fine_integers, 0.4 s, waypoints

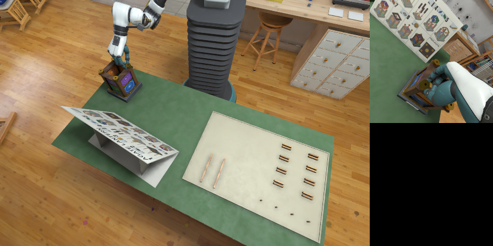R 493 -385 169, 0 -2 -100, 98 -20 0, 4, tips 19 35 122, 25 62 126, 5 46 118, -10 43 56, -22 42 51. Base. Camera 1091 93 823, -45 -14 -88, -23 97 -4
49305,-38461,16931,24231,19795,-190,372,1911,3541,12246,2506,6249,12565,519,4579,11819,-995,4280,5556,-2183,4170,5071,0,0,0

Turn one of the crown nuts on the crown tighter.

49475,-38233,16911,24186,19909,-137,9,1966,6612,10898,2001,3918,11654,519,4184,11721,-1010,4234,5584,-2147,4170,5077,0,0,0
